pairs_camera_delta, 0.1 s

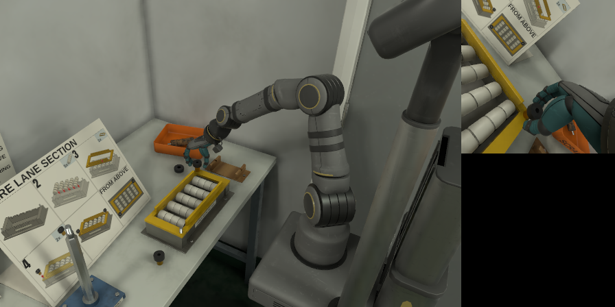R -107 33 1214, 0 81 59, -94 -19 27, 36, tips 13 15 105, 20 64 105, 5 63 105. Base. Camera 1582, 3 -81 -58

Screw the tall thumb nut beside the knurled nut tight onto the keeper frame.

position x=-2 y=-4 z=-1 rotation rx=+0.0 ry=-26.5 rz=-17.7 grip=+1 thumb thumb_x=+0 thumb_y=+0 thumb_z=+0 index index_x=+0 index_y=+0 index_z=+0 middle middle_x=+0 middle_y=+0 middle_z=+0
